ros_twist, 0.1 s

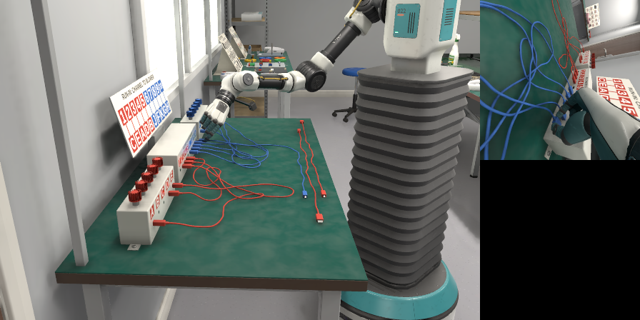R 625 -413 49, 41 -37 -83, 67 74 0, 4, tips 16 34 124, 15 61 125, 7 45 62, -10 43 56, -22 42 51. Base. Camera 1499 764 507, -62 -70 -35, -75 66 -1

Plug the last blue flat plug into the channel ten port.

twist: {linear: {x: 0.007, y: -0.003, z: -0.004}, angular: {x: 0.00, y: 0.00, z: 0.00}}
gripper: {position: 0.000}
thumb: {thumb_x: 0.000, thumb_y: 0.000, thumb_z: 0.000}
index: {index_x: 0.000, index_y: 0.000, index_z: 0.000}
middle: {middle_x: 0.000, middle_y: 0.000, middle_z: 0.000}
ring: {ring_x: 0.000, ring_y: 0.000, ring_z: 0.000}
little: {little_x: 0.000, little_y: 0.000, little_z: 0.000}
cmd_vel: {linear: {x: 0.000, y: 0.000}, angular: {z: 0.00}}
